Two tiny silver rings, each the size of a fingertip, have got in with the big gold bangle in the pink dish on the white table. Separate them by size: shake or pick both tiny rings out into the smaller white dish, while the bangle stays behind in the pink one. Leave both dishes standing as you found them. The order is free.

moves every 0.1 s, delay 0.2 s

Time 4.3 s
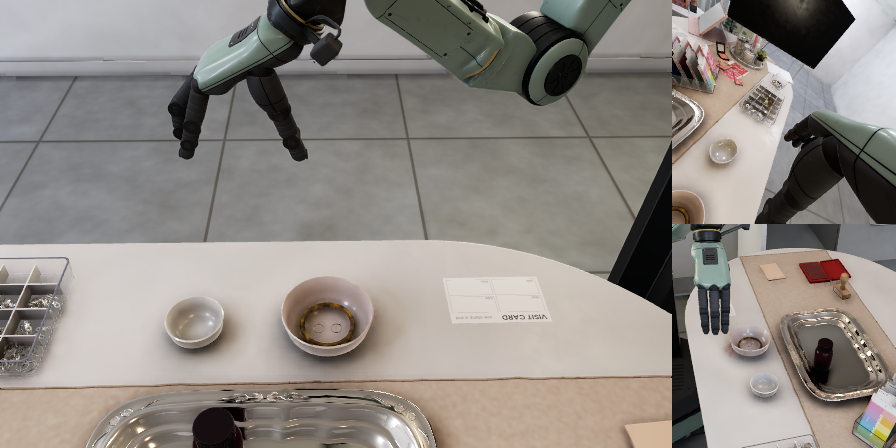C543 R472606404500600500400500508115t519487648i527625649m505626650r484626645e569594437

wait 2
Ri501500500m501500500r500488501
Ri502500500m502500500r500451492
Ri503500500m502500500r502430465
Rm502500500r503439437
Rr504470444
hold
Rr500500491
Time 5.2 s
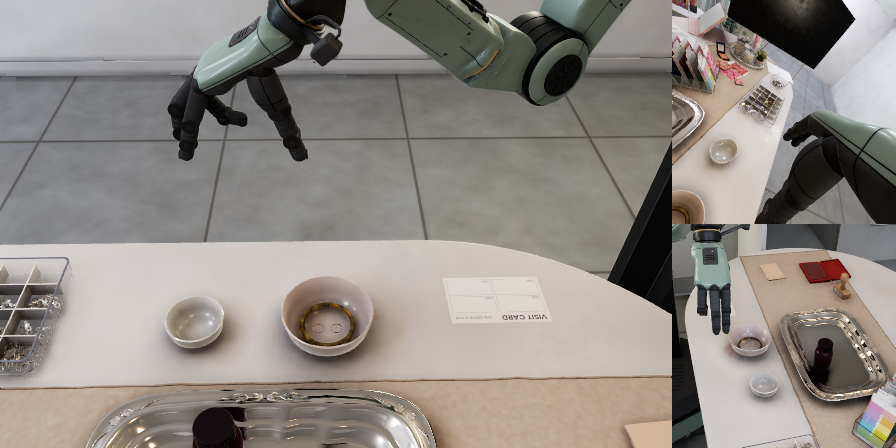C543 R472606404500600500400500508115t519487647i530625649m507626650r485555612e569594437

Ri500499500r500500497
R501500499500501500500t500504501i500494501m500496500
R504501497500502499500t500507501i500491501m500493500
R507502494499504499500t500510501i500489500m500490500
R509503491499506499500t500510500i500489500m500489500
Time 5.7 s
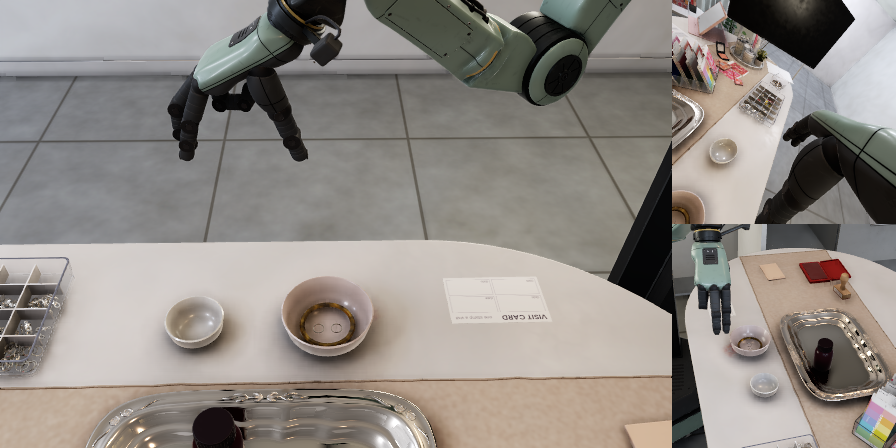C543 R473606404500600500400500509115t519488648i530623650m508625650r487548580e569594437

R511505490499508498500t500510500i500489500m500489500
R513506488499509497500t500511500i501490500m500489500
R513507488499509497500t500511500i500489500m500489500
R513507488499509497500t500512500i500489500m500489500
R513508488499509498500t500511500i500489500m500489500
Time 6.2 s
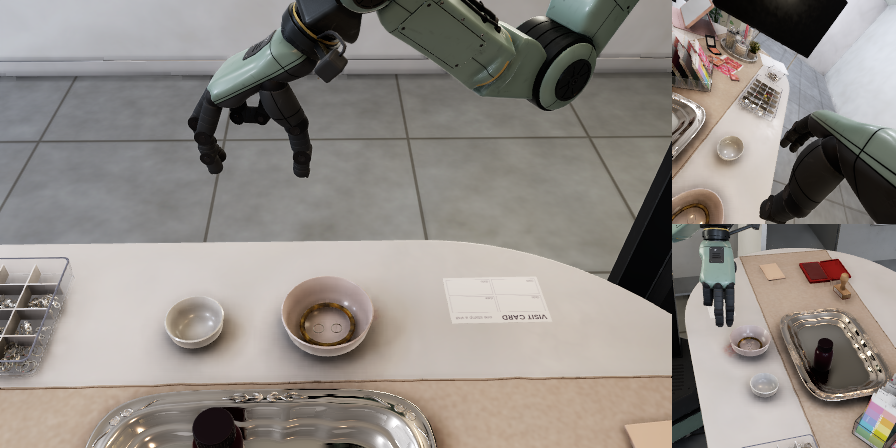C543 R478608399503600498402503521084t520503649i530605650m508609650r487548580e571595434

R513508487499509498500t500510500i500495500m500489500
R514510488500509497500t500508500i500495500m500495500
R513510488499509497500t500502500m500495500
R513511488499508497500t500502500
R513511488499508498500i500498500
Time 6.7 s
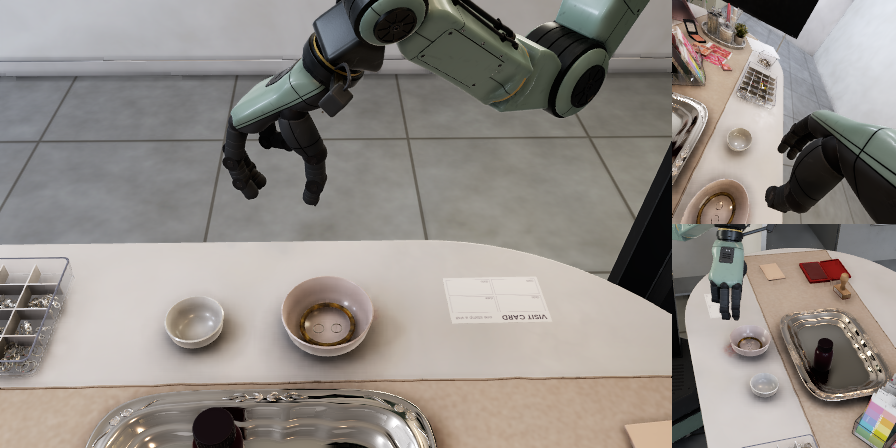C543 R485613392507600495408508538054t520519649i531592650m508592650r487548580e573594430

R513512488499509498500t500508499i500496499m500496499r500501498
R514512488499509497500t500502500i501500500m501500500r500501500
R514513488499509497500i500501500m500501500r500500501
R513514488499509497500
R513516488499509497500
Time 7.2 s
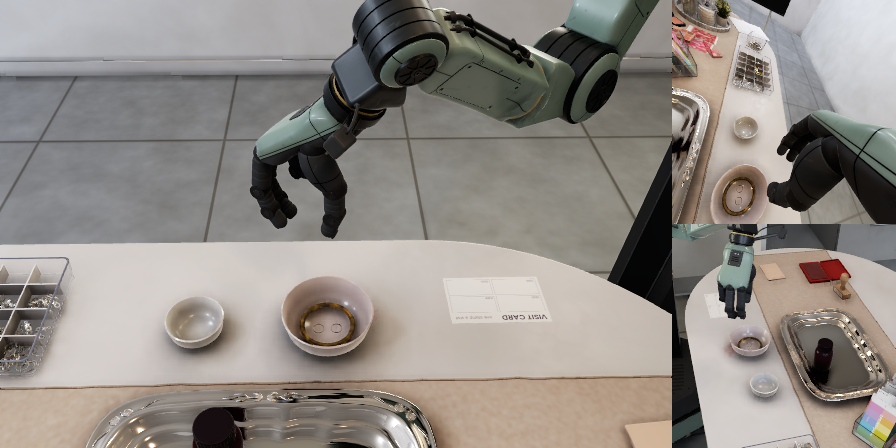C543 R493619385510599492416513553044t520525648i531587650m508588649r487549578e576594426

R513517488499509498500t500499500
R513518489499508498500
R512518490499507498500
R509517491499506498500
R507515493499505498500
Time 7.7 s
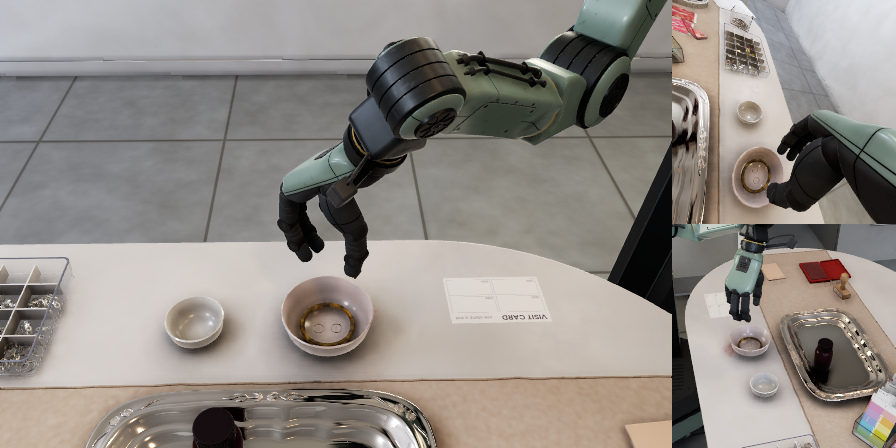C543 R500628378513598488427518566048t520523649i530589650m508590650r487548580e578594423

R505512496499503499500
R503509498499502500500
R502505499
hold
hold
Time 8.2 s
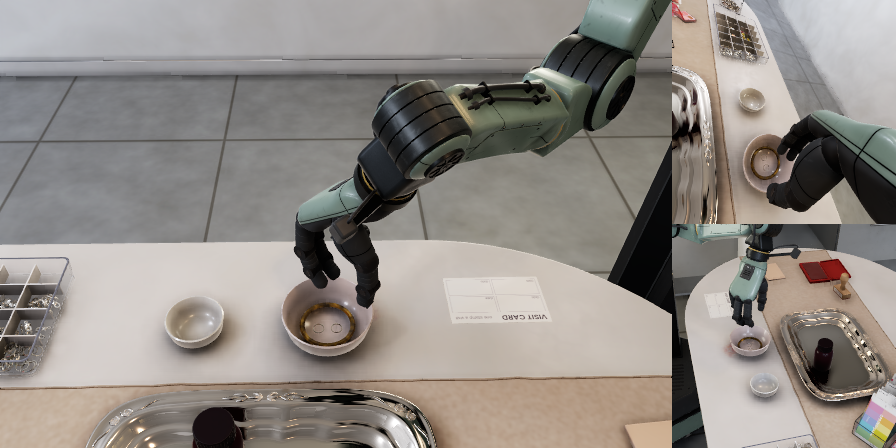C543 R504636374514598485433520571048t519522649i530589650m508590650r487548580e580594422

R500501499
R501505495
R502510490
R502517490
R502523493
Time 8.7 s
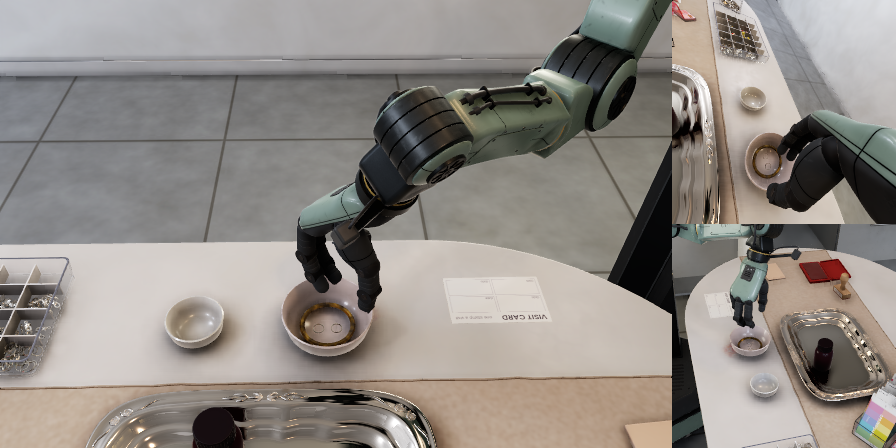C543 R504637373514598485433521571048t519522649i530589650m508590650r487548580e580594422

R501527497500500500500
R500526499
R500521500
R500515500
R500510500
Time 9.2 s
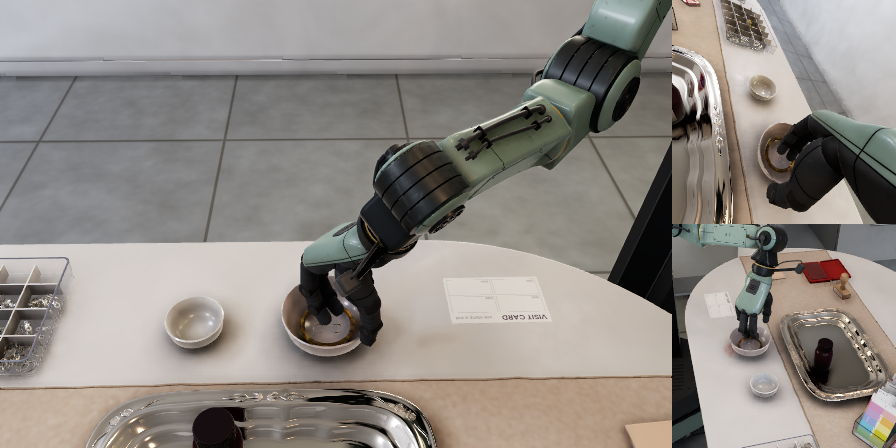C543 R505650370514598485433521571048t519522649i530589650m508590650r487548580e580594421

R500507500
R501505501
R501503501
R500502500
hold
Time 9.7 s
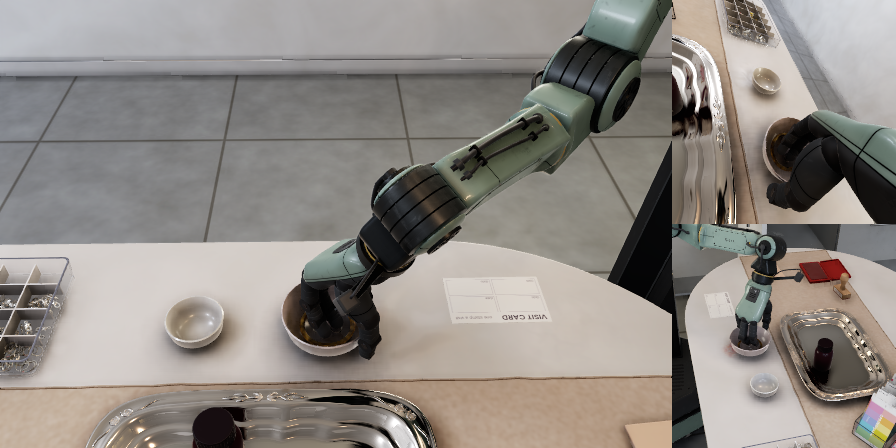C543 R505655370514598485433521571048t519522649i530589650m508590650r487548580e581595421

hold
hold
R500501500
R500503500
hold
hold
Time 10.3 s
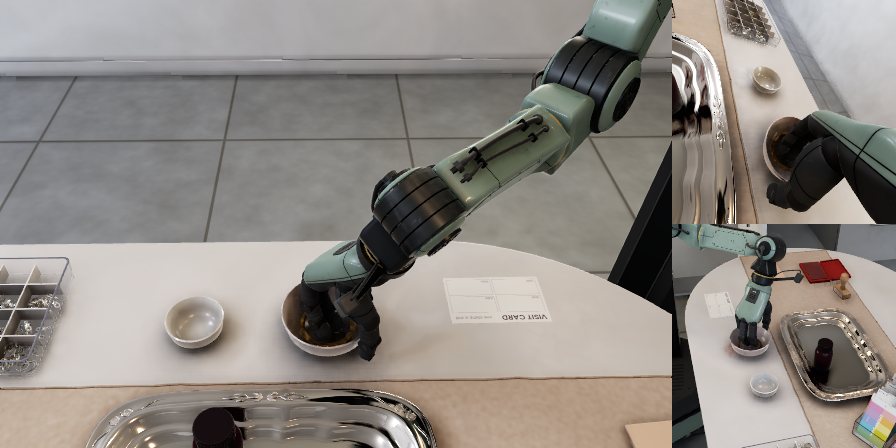C543 R505656370514598485433521571048t519522649i530589650m508590650r487548580e581595421

hold
R501499502t500504500i500497500m500497500
R501499503t500505500i500495500m500496500
R500499503t500505500m500495500
Rt500504500i500495500m500496500
